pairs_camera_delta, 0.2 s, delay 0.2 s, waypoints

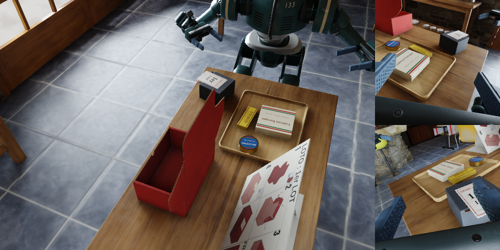R 103 -363 1398, 60 64 -48, -80 47 -38, 95. L 601 -247 1199, -97 21 12, -4 -63 77, 110. Base. Camera 925, -4 -70 -71

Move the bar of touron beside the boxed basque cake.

R: position x=+19 y=+45 z=-24 rotation rx=+6.8 ry=+3.1 rz=-0.2 grip=-35 | L: position x=-39 y=+57 z=-11 rotation rx=+17.0 ry=-10.3 rz=-15.8 grip=-43 | base forward=+0 left=+1 turn_left=+0.0
